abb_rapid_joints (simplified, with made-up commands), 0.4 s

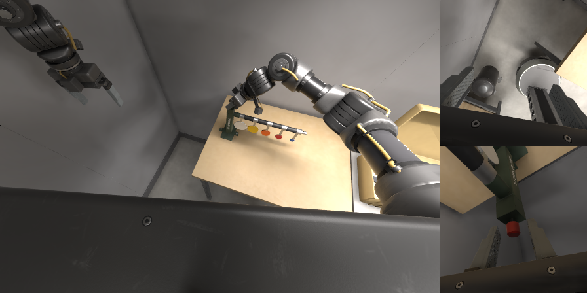R joints 65 15 -66 77 -66 -26 79, 632 -12 231, 31 43 -85, -82 58 0, 40. L joints -40 135 27 113 -56 21 146, 465 416 389, 0 0 -100, 0 -100 0, 110. Torso joints 919. Camera 115 4 776, 47 3 -88, 7 -100 0
T_ROB_R: MoveAbsJ [65.0,14.5,-65.5,76.8,-65.8,-25.8,78.7], v10, fine, tool0;
T_ROB_R: g_MoveTo 40.3;
T_ROB_L: MoveAbsJ [-40.3,134.9,27.3,113.4,-56.4,21.4,145.9], v10, fine, tool0;
T_ROB_L: g_MoveTo 110.0;
Set_torso [918.5];

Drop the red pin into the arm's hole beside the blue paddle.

T_ROB_R: g_MoveTo 2.0;
